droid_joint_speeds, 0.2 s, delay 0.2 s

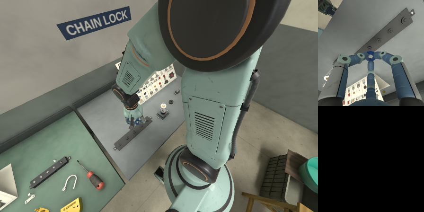R joints -7 3 134 -1 35 -11, 311 43 127, 0 1 -100, 95 32 0, 17, tips 0 -16 146, 14 8 147, -15 8 146. Torso joints 282. Base. Camera 23 159 672, 41 -41 -82, -71 -71 0

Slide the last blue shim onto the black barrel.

[0.86, -0.13, -0.11, 0.17, 0.27, -1.25, 0.99, 0.000, 0.000, 0.000, 0.000, 0.000, 0.000, 0.000, 0.000, 0.000, 0.000, 0.000, 0.000, 0.00]
